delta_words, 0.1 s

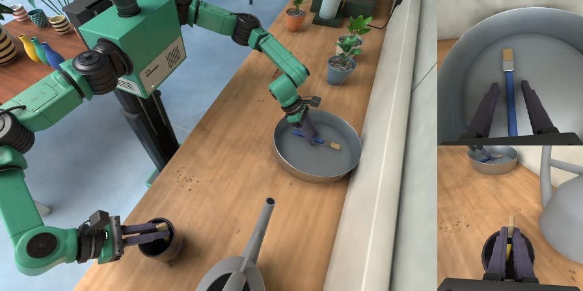R -175 539 134, 73 62 28, 36 1 -93, 9. L 294 663 476, 57 76 -32, -48 -1 -88, 40. Camera 1584, -6 82 57, 100 8 0

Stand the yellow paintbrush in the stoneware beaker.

R down 5 near 1 tipaway 0 close 9 L right 0 tipaway 0
